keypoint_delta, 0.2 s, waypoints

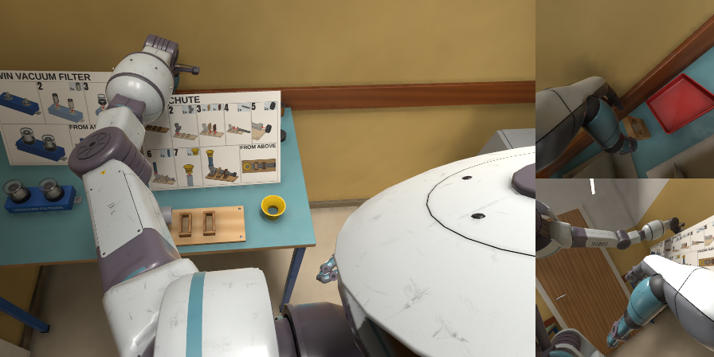R 216 804 253, -72 32 -61, -69 -37 62, 119, tips 21 -14 152, 30 130 154, 6 130 154. L -287 878 947, -18 97 -17, 7 -16 -98, 46, tips 22 -12 153, 22 -104 155, 8 -54 93. Base. Camera 1803, 4 81 58, 100 -5 0

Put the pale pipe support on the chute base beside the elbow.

R500500500t500500500i500500500m500500500 L497522500499498493497500502t500500500i500500500m501500499 B500500500
